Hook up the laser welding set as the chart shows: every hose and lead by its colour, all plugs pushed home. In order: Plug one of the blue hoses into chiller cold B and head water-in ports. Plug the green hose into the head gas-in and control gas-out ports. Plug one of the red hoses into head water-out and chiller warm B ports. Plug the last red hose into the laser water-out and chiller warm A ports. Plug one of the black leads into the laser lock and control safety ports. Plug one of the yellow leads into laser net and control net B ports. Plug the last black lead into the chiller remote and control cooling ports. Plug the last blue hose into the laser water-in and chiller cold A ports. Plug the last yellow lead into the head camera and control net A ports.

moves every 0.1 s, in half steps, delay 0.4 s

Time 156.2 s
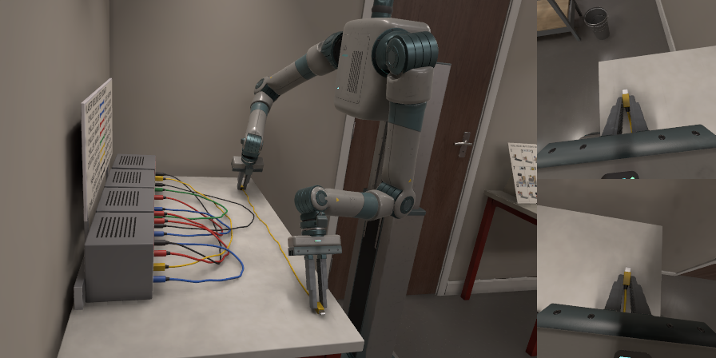C518 R485650686488587548597500525015e504544723 L545650469513587452404500474015e607600548

R503430491500490502500 L499432506500510500500
R504392487500482500500e497450529 L498394512500518500500e509498490
R503374483500478500500e495442529 L495376517500522500500e505500483
R493376479502472500500e492444524 L478378536500528500500e493502485
R479392473502468500500e488454514 L454396556500530500500e477504494
R464424467502466500500e482468503 L429426576500532500500
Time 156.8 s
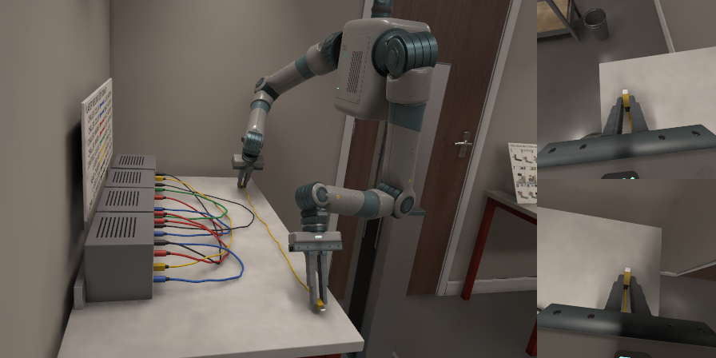C518 R485644686486587548596500528015e504540726 L544644470512587452403500477015e607600547

R452452465502466500500 L410454592500532500500
R445472462500464500500 L401472601500534500500
R443478463500464500500 L397480604500534500500
R443480463500464502500 L396482606502534500500e450500516
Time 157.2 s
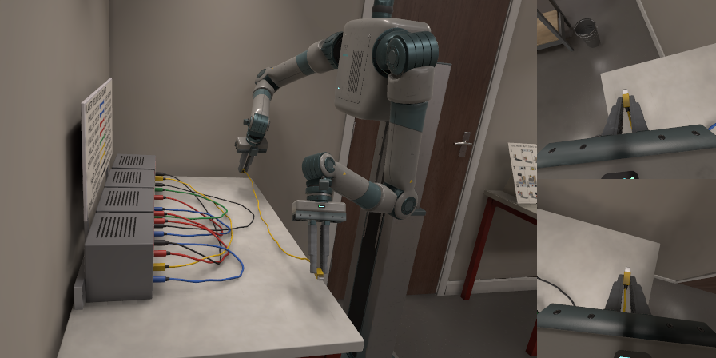C518 R483625682478587545590500543015e503532729 L540625477504587450400500492015e606600546

R445480462500464502500 L396484606502534500500e447500500
R445482460500464502500 L395484604502534502500e446502491
R445482460500464500500 L397486604502534502500e441502485
R445482460500466500500 L396484606502534502500e435500488
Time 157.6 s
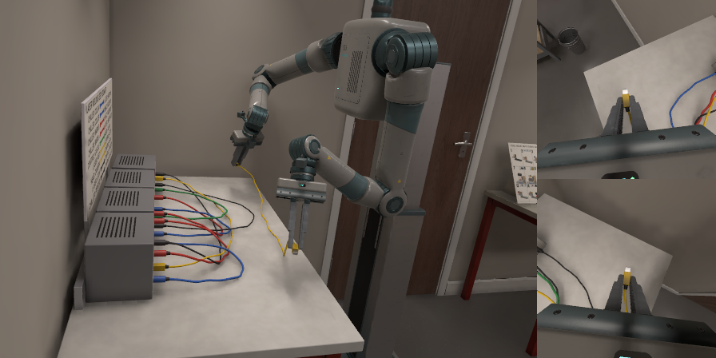C518 R474620677470587540580500560015e499530728 L523620493495586450401500511015e598600552

R445482462500466500500 L396484606500534502500e427496490
R447484462500466500500 L396486608500532500500e423494488
R450486464500468500500 L396488608502534500500e418492483
R454486467498470500500 L396490608502534500500e413490478
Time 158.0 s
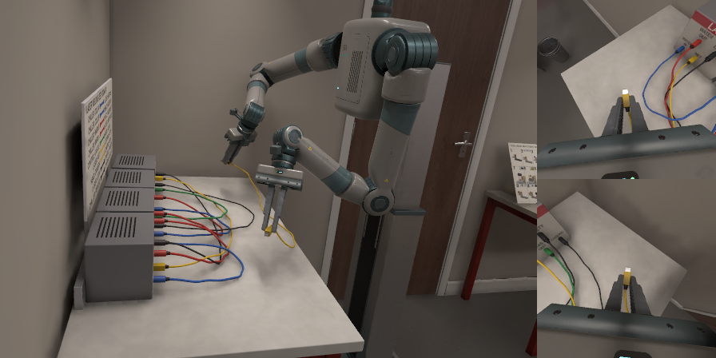C518 R464618671463586533567500575015e497527726 L506618510486586452404500529015e589600550

R456488469498472502500 L396494606502534502500e411486478
R461492474500474502500 L396498606502534502500e407482479
R466494475500476502500 L396502608502534502500e403478477
R470496477500480500500 L396504608502534502500e399472478
